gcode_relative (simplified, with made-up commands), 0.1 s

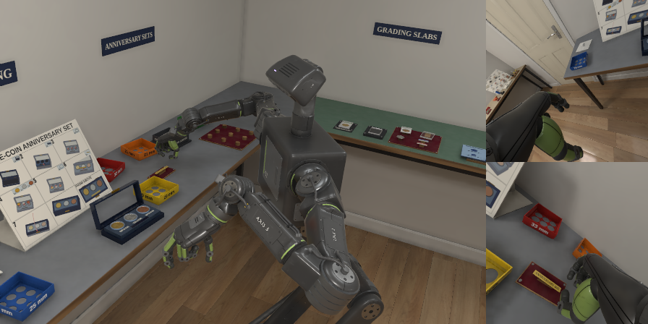R 360 -556 64, 0 0 -100, 76 -65 0, 10, tips 17 29 107, 18 65 108, 6 43 74, -10 40 66, -22 39 59. L 381 279 203, -1 0 -100, -100 0 1, 77, tips 15 -1 125, 24 -93 125, 6 -93 125, -10 -40 66, -22 -39 60. Base. Camera 517 1209 944, -23 -86 -45, -97 23 6

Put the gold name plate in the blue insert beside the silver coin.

T1 G91 G1 X-0.6 Y-3.1 Z-8.0 A0.1 B0.0 C0.2 S10.3
T2 G91 G1 X-0.2 Y-0.4 Z0.2 A0.0 B0.0 C0.0 S76.3
